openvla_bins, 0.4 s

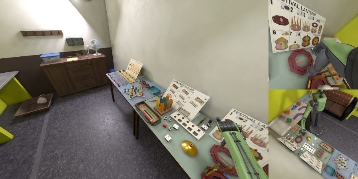R 607 364 568, 5 81 58, 96 13 -27, 57, tips 15 10 125, 23 83 125, 6 83 125, -10 40 66. Base. Camera 1590, 0 -82 -58

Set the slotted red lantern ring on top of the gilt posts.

128 157 148 128 128 128 154 128 128 128 128 128 128 128 128 128 128 128 128 128 128 128
